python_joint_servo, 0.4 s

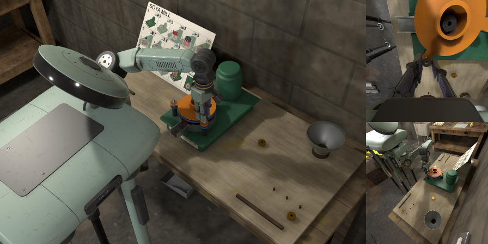R joints -56 108 62 124 59 102 21, 558 -70 197, 0 0 -100, 99 -12 0, 22. Torso joints 589. Base. Camera -312 -705 1285, 53 45 -72, 61 -79 -5
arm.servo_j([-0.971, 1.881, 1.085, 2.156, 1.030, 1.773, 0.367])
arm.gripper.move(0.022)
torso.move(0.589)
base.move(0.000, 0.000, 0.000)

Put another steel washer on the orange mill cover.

arm.servo_j([-0.972, 1.871, 1.100, 2.171, 1.046, 1.761, 0.364])
arm.gripper.move(0.020)
